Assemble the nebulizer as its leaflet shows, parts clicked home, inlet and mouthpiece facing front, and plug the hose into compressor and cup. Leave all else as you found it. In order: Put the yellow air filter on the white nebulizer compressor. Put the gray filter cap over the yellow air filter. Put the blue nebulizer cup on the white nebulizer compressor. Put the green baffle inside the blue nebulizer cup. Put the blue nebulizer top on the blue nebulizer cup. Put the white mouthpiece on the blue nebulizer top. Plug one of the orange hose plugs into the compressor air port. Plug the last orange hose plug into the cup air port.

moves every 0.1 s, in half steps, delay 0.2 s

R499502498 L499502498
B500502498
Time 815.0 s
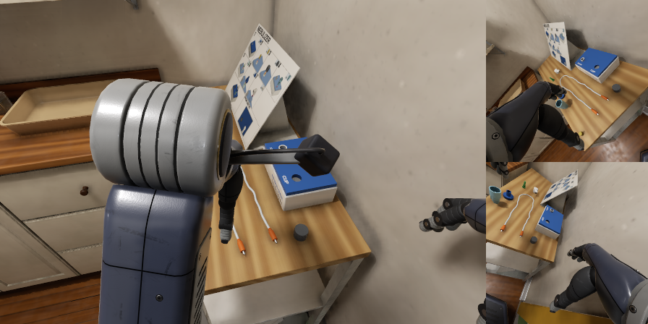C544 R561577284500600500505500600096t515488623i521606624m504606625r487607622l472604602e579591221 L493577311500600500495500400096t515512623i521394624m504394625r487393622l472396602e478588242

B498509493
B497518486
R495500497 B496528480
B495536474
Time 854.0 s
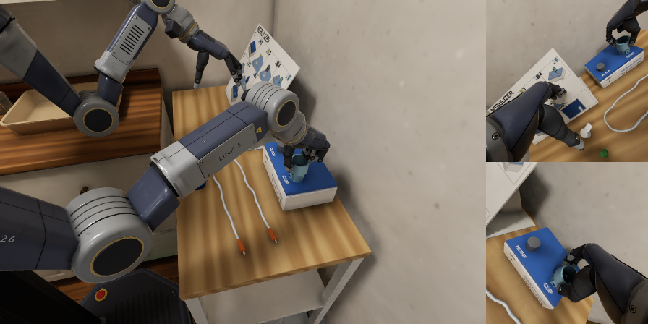C544 R532607362500600501583499556035t515520624i524568624m506571624r490543556l478541551e454574296 L481583417500600500401500483096t515512623i521394624m504394625r487393622l472396602e410583382

R497500497
R497498497
hold
hold
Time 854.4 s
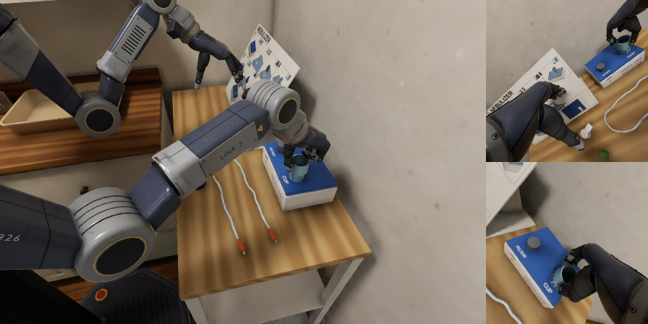C544 R532607362499600500583500556035t515520624i524569625m506571624r490543556l478541551e454574296 L481583418500600500401500483096t515512623i521394624m504394625r487393622l472396602e410583382

R497500497
Li501500500r500508501l500501501
Li502500500m501500500r500538496l502520507
Lm502500500r502563471l505552499
Li502500500r502555450l507563472
Lr502529451l505544452
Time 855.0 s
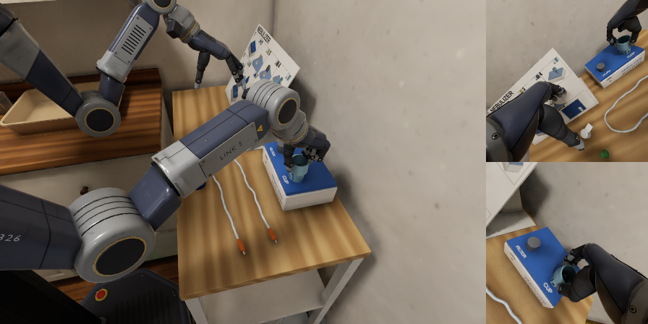C544 R532607362499600501583500556035t515521624i524569625m506571624r490543556l478541551e454575296 L481583418500600500401500483096t515512623i522395624m504394625r487417622l473407607e410583382

Lr501506471l502515459
Ll500500480
Lr501499497
Rt502521495i498491498m500490497 Lr500500498l501500498
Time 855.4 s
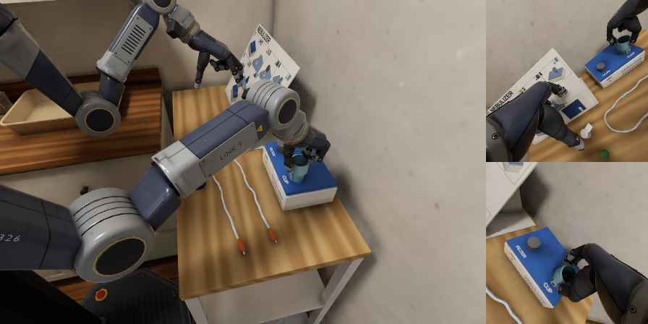C544 R532607362499600501583500556035t515521624i524569625m506571624r490543556l478541551e454575296 L481583418500600500401500483096t515512623i524395624m506394625r490460568l478461563e410583382

Rt500499500i500499500m500499500
Rt500499500i500501500m500501500
Rt500497500i500502500m500502500
Rt500497500i500503500m500503500
Rt500492500i500508500m500508500r500499502l500499502
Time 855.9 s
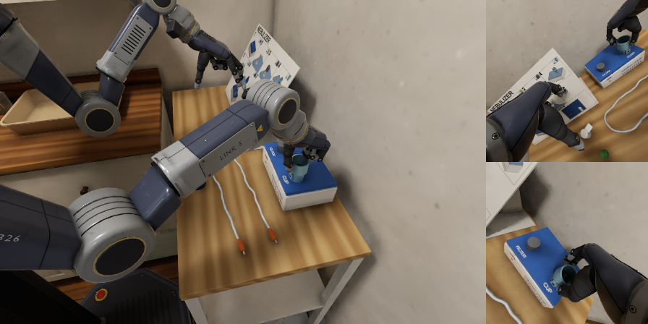C544 R532607362499600501583500556039t515518624i525571625m506573625r490543556l478541551e454574296 L481583418500600500401500483096t515512623i524395624m506394625r490460566l479461560e410583382

Ri499511500m500511500r500497503l500499504
Rt500495500i499508500m500508501r500498506l500499503
Rt500499500m500501501r500499504l501499505
hold
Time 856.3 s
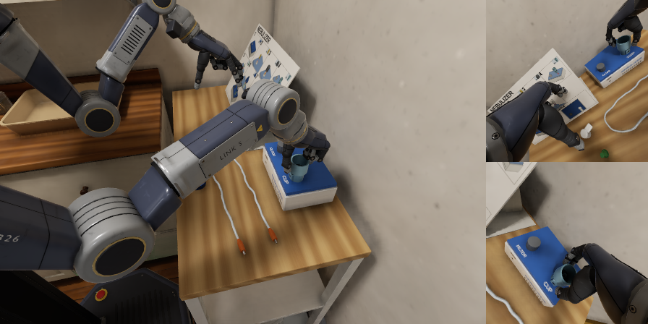C544 R532607361499600500583501556055t515511624i524581625m506583625r490541558l478540554e454574296 L481583417500600500401500483096t515512623i524395624m506394625r490460566l479461560e410583382

R497490499t500501500r500501504l501499504 L491510499t500492501i500511501m500508500
R499470496 L482528502499498498500t500488501i500515501m500512500
R500454481500496500500r500500502 L468550504499494498500t500488501i500514500m500512500
R500446454500490500500r500500502l500500501 L456570506500490500500t500488500i500511500m500512500
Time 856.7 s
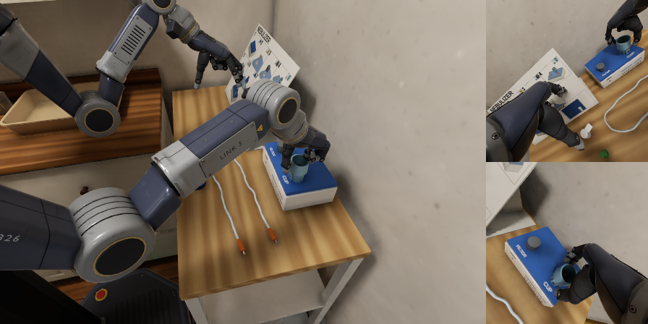C544 R531605361499600500583501556056t515511624i524582625m506582626r490541563l479539558e455574296 L480585418500600500401500483094t515508624i524401626m506398625r490460566l479461560e408585381

R501458426500482500500 L446586507500488500500t500487500i500512500m500512500
R505480404500476500500r500499501 L441594506500486500500t500487500i500513500m500512500
R505498391500474500500 L441592506500486500500t500488500i500512500m500512500
R506506389500472500500 L446586507499488498500t500489500i500512500m500512500
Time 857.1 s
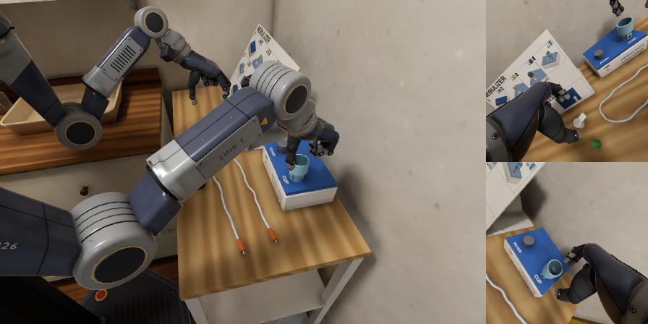C544 R532595350499600500577500564055t515512624i524582625m506582626r490541566l478539560e455576290 L471601419500600500403500475062t515492624i524417625m506414625r490460566l479461560e392590372

R504512396498474501500 L453572505499490498500t500490500i500505500m500512500
R504520408498480501500 L465554503500494500500t500491500i500505500m500505500
R503522425500484500500 L480532502t500498500m500505500
R502520447500490500500 L492514501t500497500
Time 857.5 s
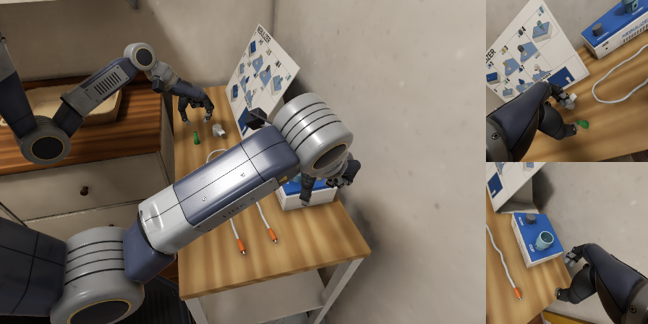C544 R534597327500600500563500577055t515512624i524582625m506582626r490540566l478539560e454579281 L460617420501600499405501467036t515479624i524429625m506428625r490460566l479461560e380591364

R500514468 Lt500497499i500502499m500503499
R498506488 Lt501488497i499506498m500506498r500499498l500499498
R499502496 Lt500498500i500502500m500501500r500499500l500499500
Lt501493499i499504500m500504499r500500499l500500499
